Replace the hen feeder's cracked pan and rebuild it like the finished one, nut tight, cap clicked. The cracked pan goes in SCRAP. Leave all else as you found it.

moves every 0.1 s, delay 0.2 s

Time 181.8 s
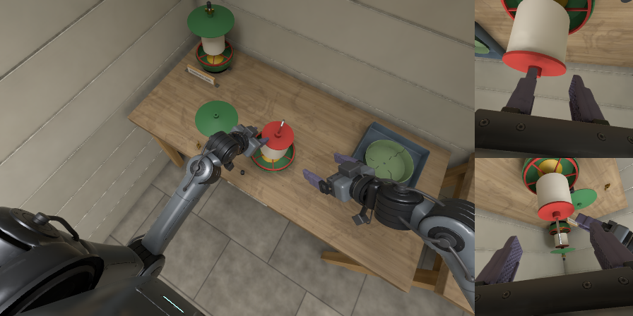C569 R558644296468571563411500455094e611602185 L518670333555567551432500573046e438652234

L480545522
L482546522
L482546523500499500500
L483545522e499501518
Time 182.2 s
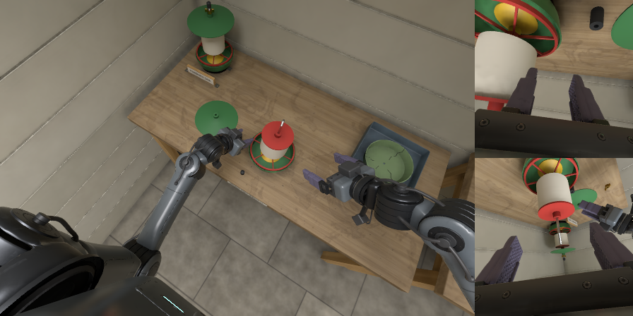C569 R558644296468571563411500455094e611602185 L507689342554567551431500572046e435652234

L483543521500498500500
L486537518
L488528514
L492517509
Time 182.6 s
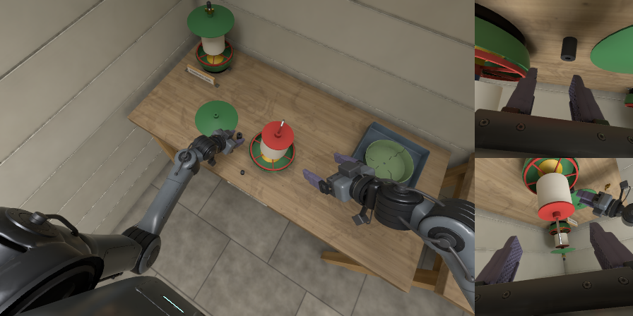C569 R558644296468571563411500455094e611602185 L500709352553567552429501571046e434653242

L497507503
hold
hold
hold
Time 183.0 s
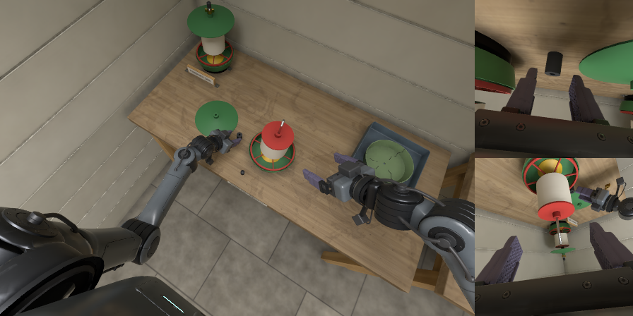C569 R558644296468571563411500455094e611602185 L497715355553567553429500571046e433652248

L506507505
L511513510
L513512513
L510511511
L508510508
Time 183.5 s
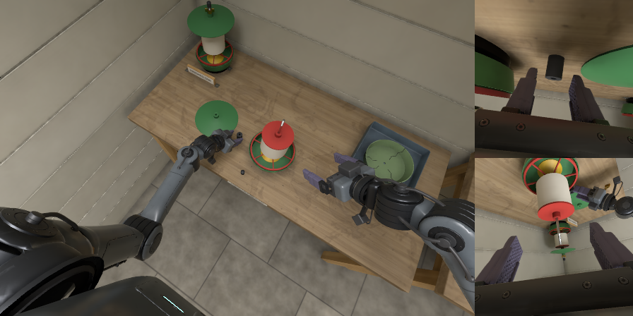C569 R558644296468571563411500455094e611602185 L500718357553567552429501571046e435652251

L507508507
L505504504
hold
L499501499
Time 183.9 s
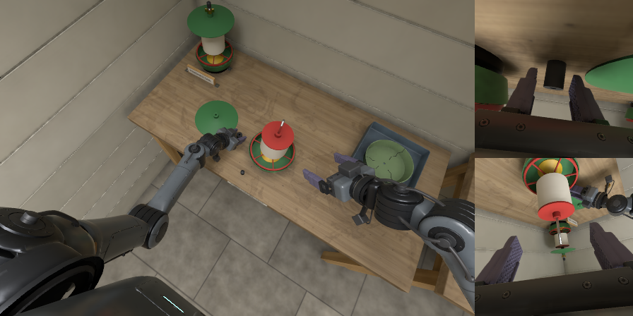C569 R558644296468571563411500455094e611602185 L504722361553567552429500571046e439651258

hold
hold
hold
L500500500500500501460
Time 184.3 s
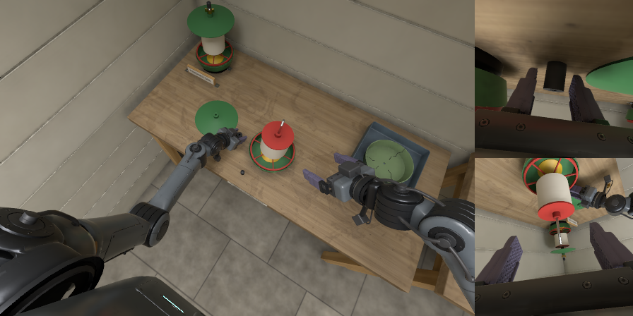C569 R558644296468571563411500455094e611602185 L504722361553567553429500571046e439651258

L500500500500500501460
L501500500500500500460
hold
L500500500
